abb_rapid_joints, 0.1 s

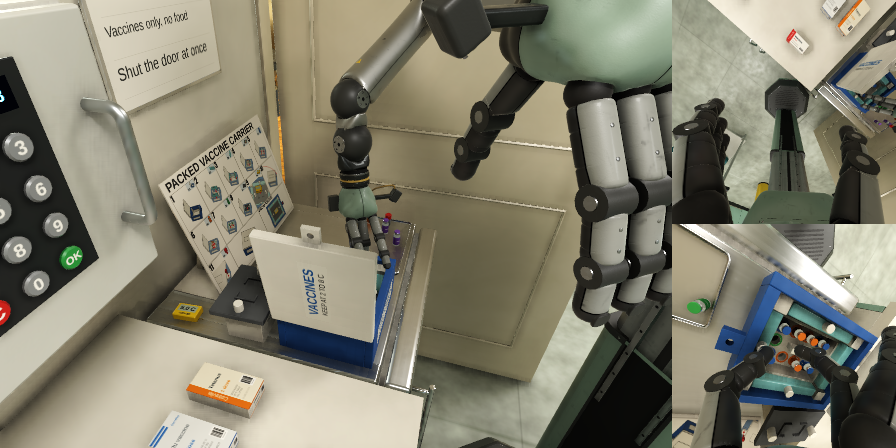R joints 75 87 -109 115 -53 0 26, 339 -388 133, 1 28 -96, 4 96 28, 23, tips 0 -21 145, 23 102 129, 0 20 147, -23 102 129. L joints 133 23 -96 115 -84 41 -88, 406 61 526, 0 0 -100, 0 -100 0, 126, tips 0 76 145, 23 -74 147, 0 -74 147, -23 -74 147. Torso joints 935. Base. Camera 595 230 665, -26 -78 -57, -95 31 1
T_ROB_R: MoveAbsJ [75.4,86.6,-108.6,115.5,-52.6,0.0,26.4], vmax, fine, tool0;
T_ROB_R: g_MoveTo 23.1;
T_ROB_R: Set_thumb [0.0,-21.1,145.3];
T_ROB_R: Set_index [23.0,102.0,129.3];
T_ROB_R: Set_middle [0.0,19.7,146.8];
T_ROB_R: Set_ring [-23.0,102.1,129.3];
T_ROB_L: MoveAbsJ [132.9,23.2,-95.9,114.6,-83.5,40.5,-88.3], vmax, fine, tool0;
T_ROB_L: g_MoveTo 126.1;
T_ROB_L: Set_thumb [0.0,75.7,144.9];
T_ROB_L: Set_index [23.0,-74.1,146.5];
T_ROB_L: Set_middle [0.0,-74.1,146.5];
T_ROB_L: Set_ring [-23.0,-74.1,146.5];
Set_torso [934.8];
Set_base [0.0,0.0,0.0];

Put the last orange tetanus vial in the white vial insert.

T_ROB_R: MoveAbsJ [73.4,95.0,-108.3,115.4,-50.0,0.1,29.7], vmax, fine, tool0;
T_ROB_R: g_MoveTo 23.4;
T_ROB_R: Set_thumb [0.0,-21.4,145.3];
T_ROB_R: Set_index [23.0,102.1,129.2];
T_ROB_R: Set_middle [0.0,20.0,146.7];
T_ROB_R: Set_ring [-23.0,102.2,129.7];
T_ROB_L: MoveAbsJ [132.9,23.1,-96.0,114.4,-83.6,40.4,-88.5], vmax, fine, tool0;
Set_base [0.0,0.1,0.0];
